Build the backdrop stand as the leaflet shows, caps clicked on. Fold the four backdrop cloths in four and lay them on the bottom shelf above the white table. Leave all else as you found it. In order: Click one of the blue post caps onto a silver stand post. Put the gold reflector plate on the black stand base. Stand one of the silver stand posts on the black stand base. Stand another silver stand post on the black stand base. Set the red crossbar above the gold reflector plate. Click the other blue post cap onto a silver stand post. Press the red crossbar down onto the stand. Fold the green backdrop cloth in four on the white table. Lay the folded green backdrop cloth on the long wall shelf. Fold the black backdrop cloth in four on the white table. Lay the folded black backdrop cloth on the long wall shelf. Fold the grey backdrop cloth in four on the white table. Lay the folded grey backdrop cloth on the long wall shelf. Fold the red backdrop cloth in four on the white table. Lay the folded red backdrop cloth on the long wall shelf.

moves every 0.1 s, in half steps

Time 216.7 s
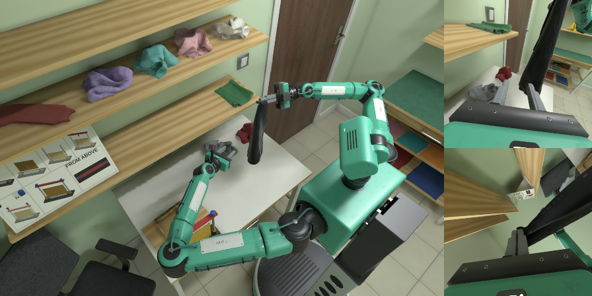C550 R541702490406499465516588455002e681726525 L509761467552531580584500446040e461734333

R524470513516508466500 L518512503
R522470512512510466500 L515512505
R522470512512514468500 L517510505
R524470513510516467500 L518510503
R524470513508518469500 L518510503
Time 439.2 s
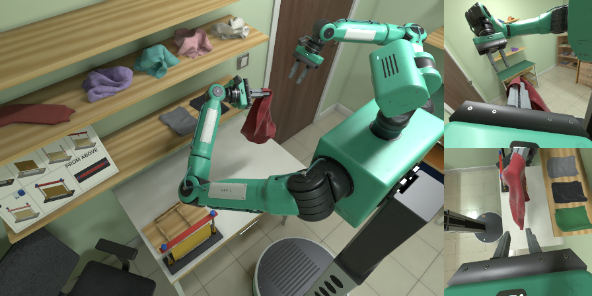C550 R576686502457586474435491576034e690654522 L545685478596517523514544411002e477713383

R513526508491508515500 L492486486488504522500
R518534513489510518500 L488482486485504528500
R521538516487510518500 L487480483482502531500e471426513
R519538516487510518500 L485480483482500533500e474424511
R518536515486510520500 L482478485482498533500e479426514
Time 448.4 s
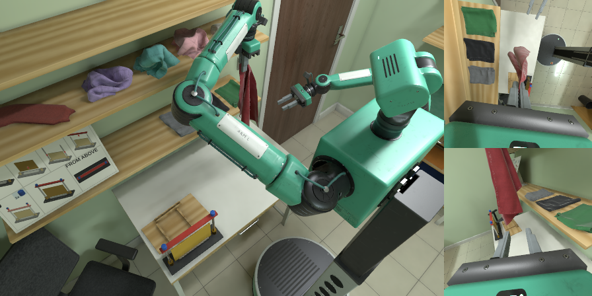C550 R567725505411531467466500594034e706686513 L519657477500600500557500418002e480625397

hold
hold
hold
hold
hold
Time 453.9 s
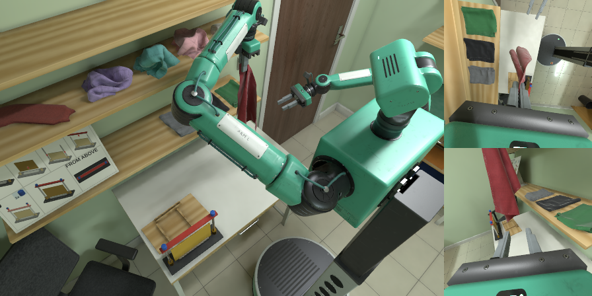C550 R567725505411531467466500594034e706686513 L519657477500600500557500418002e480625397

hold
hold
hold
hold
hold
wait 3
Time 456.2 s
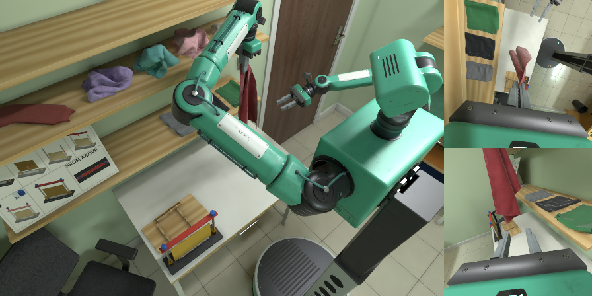C550 R566725505410530468467500594034e706687513 L520657477500600499566500425002e480624397

R493496493 L503498492502480498500
R493496493500502502500 L503496492502480498500
R491498492 L501498492500478500500
R491500492 L501498492500478500500
R491498494500502500500 L503498492500480500500
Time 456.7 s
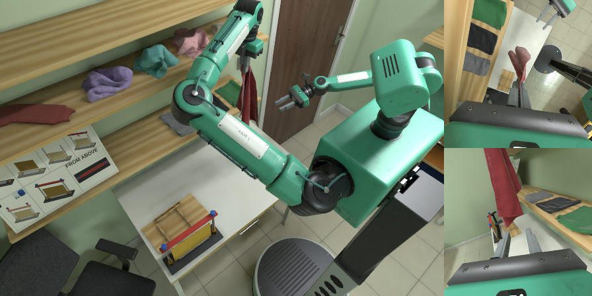C550 R564725504410529469467500595034e704689513 L521657476500600500579500439002e480623396

R493498495500502502500 L503498492500480500500
R493496493 L503498492500480500500e503492496
R493498493 L503498492502480500500
R491496492500502500500 L503498492502480500500
R491498494500502502500 L501500492500480500500
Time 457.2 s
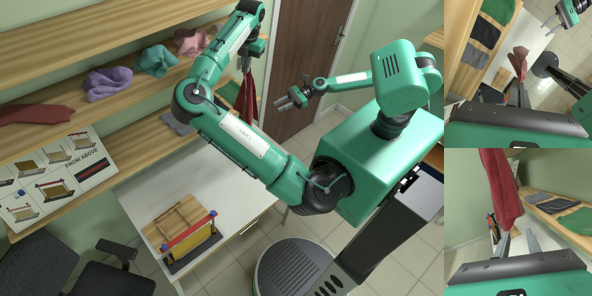C550 R562725503409528470469500595034e703690514 L522657475500600500589500454002e481621394

R491498494 L501498492500480498500
R491498494500502502500 L503498494500478498500
R491496492 L503498492500478500500
R493498493 L503498492500480500500
R493498493 L503498492500480500500
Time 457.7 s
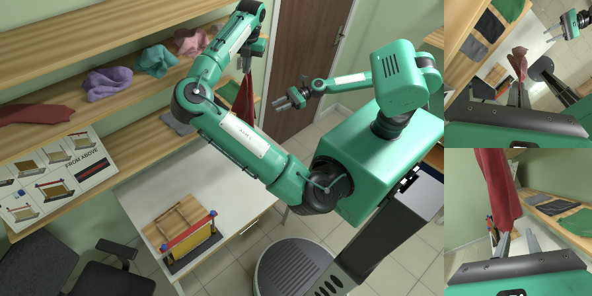C550 R560725502408527471470500595034e702691514 L522657475500600500596500472002e481620394

R491498494500502502500 L501498492500480500500
R491496494 L501498492500480500500e505490497
R491498494 L501498492502480500500
R493496493502502502500 L503498492502480500500
R493498493 L503498492500480500500
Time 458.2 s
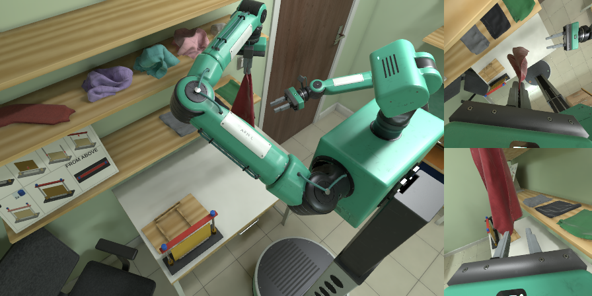C550 R558725501407525472471500596034e700692515 L523657474500600500599500489002e481618392

R491498492 L503498492500478500500
R491498494500502500500 L503498492500478500500
R491498494 L503498494500480500500
R491498492500502502500 L503498494500480500500
R493498493 L503498492502480500500
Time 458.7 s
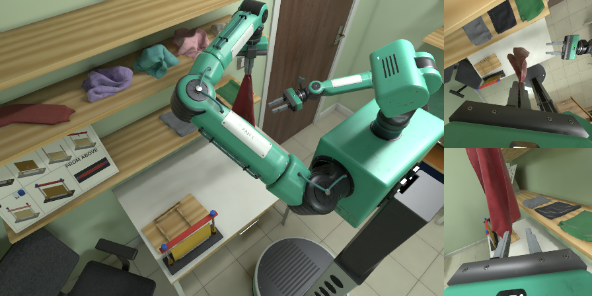C550 R556725501407524473473500596034e698693515 L524657473500600500600500506002e482617392

R493498493 L503498492502480500500
R493496493 L501498492500480498500
R491498492500502502500 L501500492500480498500
R491498494 L501500492500478500500
R491498494 L503498492500478500500e506488499
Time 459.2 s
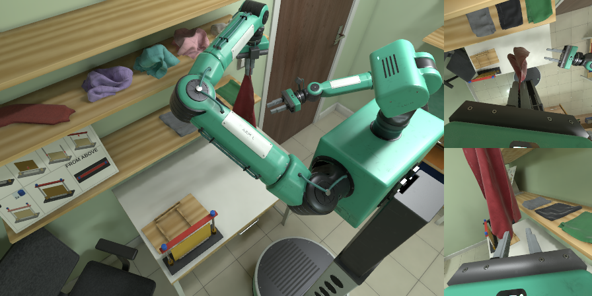C550 R554725500406523474474500596034e697694516 L524657472500600500597500525002e482616391

R493498495500502502500 L505496493500480500500
R493498493 L505496493502480500500
R493498493 L503500492500480500500
R491496494 L501498492500480500500
R491498494500502502500 L501498494500480500500
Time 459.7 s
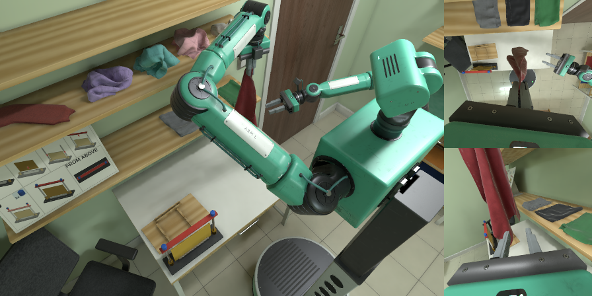C550 R551725499406522475474500597034e695695516 L526657471500600500590500544002e483614390

R491498492 L503498494502480500500
R493498493 L503498492502480500500
R493496493500502500500 L504498491500480500500
R491496492500502502500 L503498492500478498500
R491498492 L503498492500478500500
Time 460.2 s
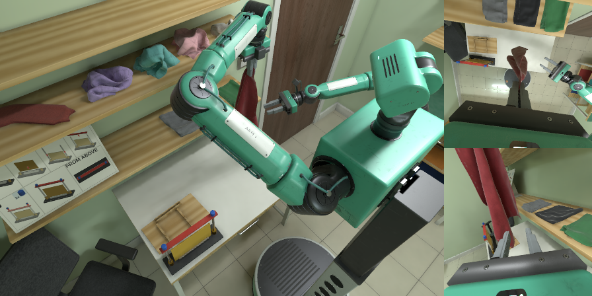C550 R549724498405520476476500597034e693695517 L527657471500600500580500560002e483612389

R493500495 L501498494500480500500
R493498495500502500500 L503500492500480500500e506490499
R493496495500502502500 L503498492500480500500
R491496492500502502500 L503496492502480500500
R493498493 L503498492502480500500
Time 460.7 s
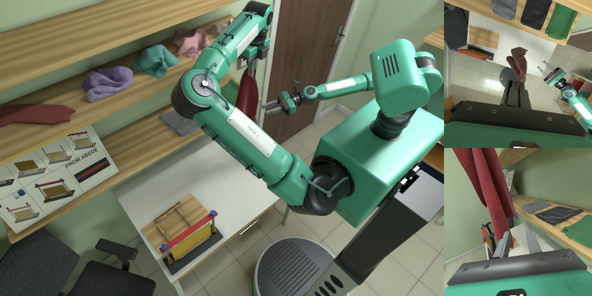C550 R548724497404519478477500597034e691696517 L527657470500600500570500572002e485610388

R493498495 L501500494500484500500
R495498495 L501500494500488500500
L501498496
hold
hold
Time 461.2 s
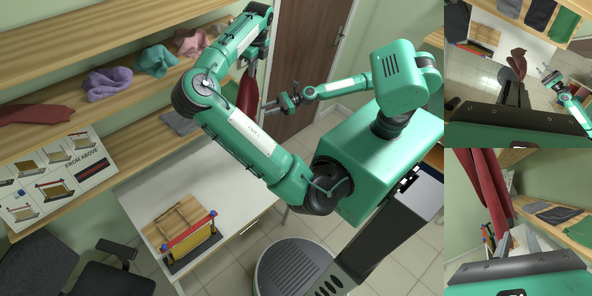C550 R546724497404519478477500597034e690696518 L528657470500600500563500578002e485609387

hold
L501498496500498500500
R498498498
hold
hold
hold
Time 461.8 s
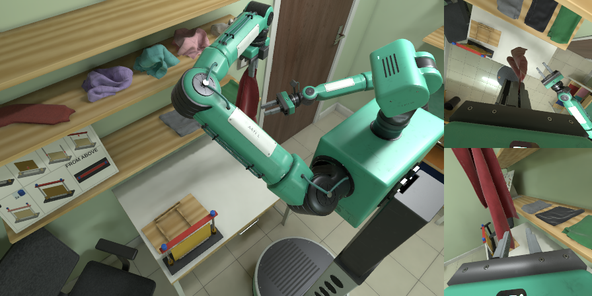C550 R546724497404519478477500597034e690696518 L528657470500600500562500578002e485609388

hold
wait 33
R493498495502496502500
R485500495506492503500
R475502493507484505500
R467502492509480506500e462540497
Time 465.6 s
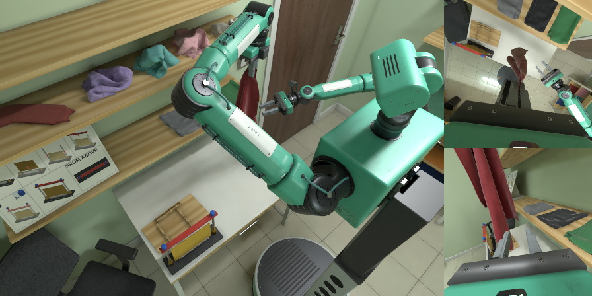C550 R543725496406518472471497596034e687701517 L528657469500600500562500578002e485609388

R465504492511478506500
R463502491513478506500
R465504490511478506500
R465502490511478506500
R466504488511478506500
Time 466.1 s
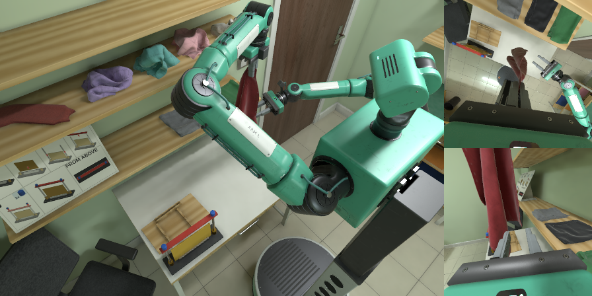C550 R534726495412516455453486587034e675710516 L528657470500600500562500578002e485609388

R466504486511480506500
R466504486508486503500
R464504483e455504504
R465506479e461500503
R467504478
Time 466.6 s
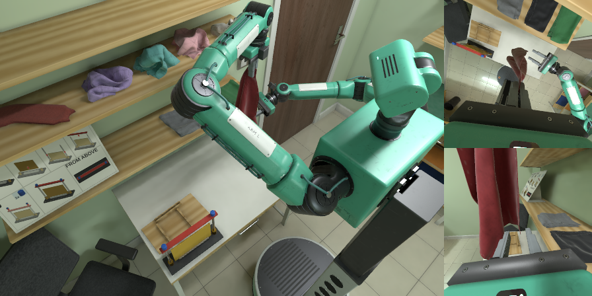C550 R525728491417517447445480581034e664712516 L528657470500600500562500578002e485609387

R468506476
R469506478
R475502481
R482500487
R492500490
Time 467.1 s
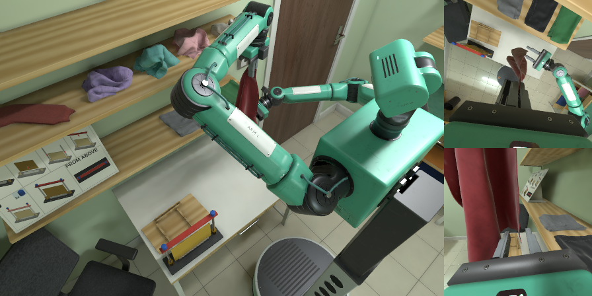C550 R517729487417517447445480581034e656714515 L527657469500600500562500578002e485609387

hold
R500498498
hold
R500498498500500500466
hold
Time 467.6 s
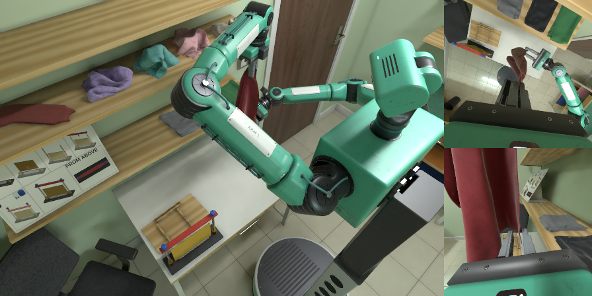C550 R517730487417517447445480581009e656714515 L528657469500600500562500578002e485609387

hold
hold
hold
hold
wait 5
R517498505503498494500 L501504496500512500500
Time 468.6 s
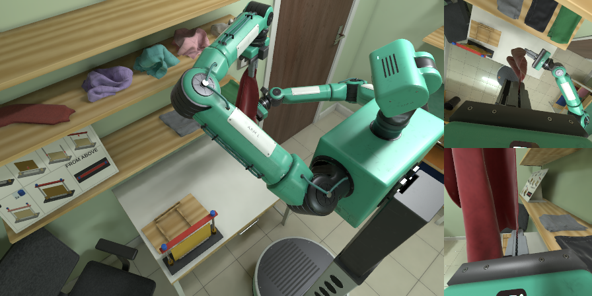C550 R517730487417517447445480581002e656714515 L528657469500600500563500578002e485609387

R534498512506494487500 L499512496500522500500
R541498518509492485500e520450526 L499516496500526500500
R540498515509492485500 L499518496498526500500
R538498513509492483500 L499518496498526500500
R538496513509494483500 L497518495500526500500e493514505
